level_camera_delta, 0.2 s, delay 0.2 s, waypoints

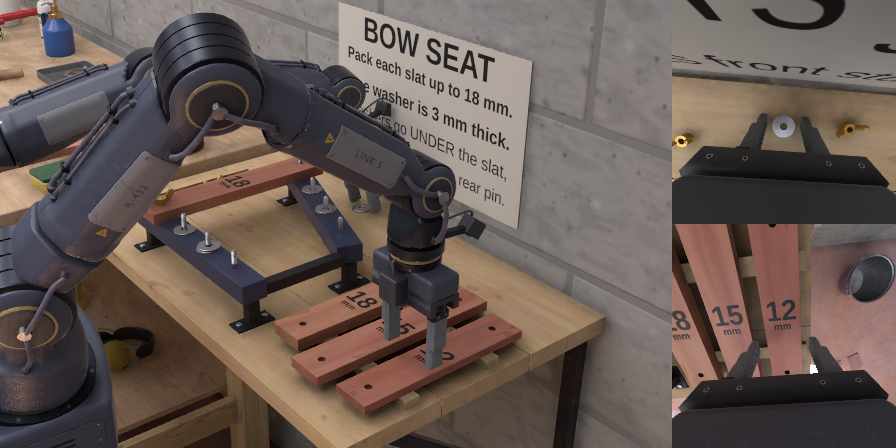R 93 674 998, 0 100 0, 60 0 -80, 70. L 46 719 1524, 19 97 14, 60 0 -80, 48. Base. Camera 735, 0 45 89, 100 1 0

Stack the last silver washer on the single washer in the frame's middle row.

R500500499500500500500 L500502500499499499500 B500500500
